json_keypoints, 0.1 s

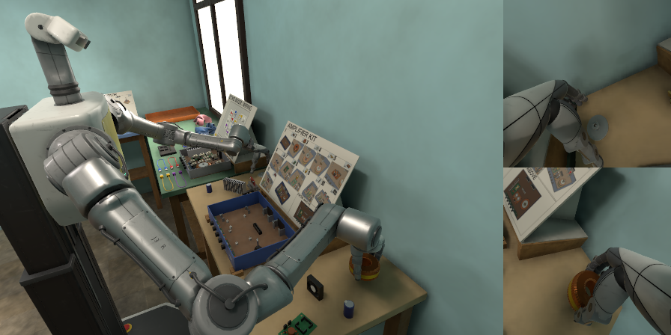R 682 -390 58, 0 0 -100, 87 49 0, 70, tips 11 7 134, 25 91 135, 6 95 135, -12 91 131. L 709 343 41, 0 0 -100, -97 -26 0, 104, tips 9 10 133, 25 -112 135, 6 -113 135, -11 -113 131. Base. Camera 214 -849 684, 31 84 -44, 92 -38 -8
{"right": {"points": [682.2, -390.2, 177.7, 643.2, -412.1, 57.6, 721.5, -367.7, 57.8], "thumb": [11.4, 6.9, 133.9], "index": [25.4, 91.3, 135.4], "middle": [6.4, 94.9, 135.1], "ring": [-11.6, 90.6, 131.0]}, "left": {"points": [708.3, 343.1, 161.4, 648.8, 327.3, 41.3, 768.3, 358.9, 41.5], "thumb": [8.8, 10.0, 133.1], "index": [24.9, -112.4, 134.9], "middle": [6.4, -112.6, 135.3], "ring": [-11.4, -113.3, 131.3]}, "base": [0.0, 0.0, 0.000]}

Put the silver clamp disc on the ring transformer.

{"right": {"points": [665.6, -385.0, 215.4, 633.4, -403.3, 95.3, 698.6, -366.3, 95.6], "thumb": [13.5, 47.1, 127.1], "index": [23.2, 68.9, 132.4], "middle": [6.3, 81.4, 133.2], "ring": [-10.9, 84.1, 130.4]}, "left": {"points": [707.7, 343.5, 161.7, 648.2, 327.6, 41.6, 767.8, 359.3, 41.8], "thumb": [8.8, 9.9, 133.1]}}
